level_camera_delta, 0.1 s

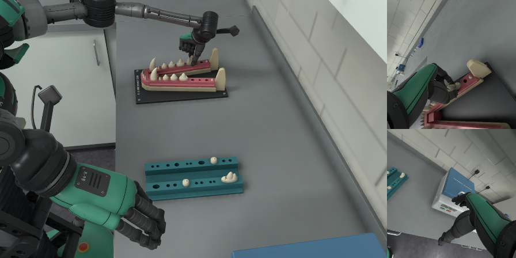R -100 477 275, 0 100 0, 100 0 -4, 96, tips 15 -12 123, 21 106 124, 4 106 125, -13 107 122, -28 104 102. L 15 733 1077, -17 98 -4, 28 1 -96, 5, tips 15 -33 124, 16 -62 125, 7 -44 67, -10 -42 59, -22 -41 53. Camera 800, 2 71 70, 100 -3 0

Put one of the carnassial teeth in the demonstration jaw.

R500500500500500500500 L500500500500500500501t500501500i500499500m500500500r500500500l500500500
